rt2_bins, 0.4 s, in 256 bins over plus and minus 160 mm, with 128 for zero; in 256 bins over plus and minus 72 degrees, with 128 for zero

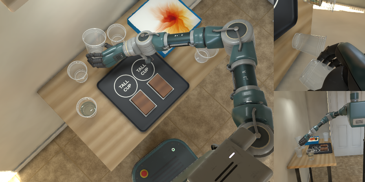R 644 -37 104, 82 28 -50, -30 95 5, 63, tips 15 6 124, 21 84 125, 4 83 126, -13 80 122, -27 88 109. Base. Camera 225 106 1224, 17 -15 -97, -62 -78 1

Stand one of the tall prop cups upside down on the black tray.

0 104 130 135 169 161 116 129 128 128 128 128 128 128 128 128 128 128 127 127 128 128 128 128 128 128
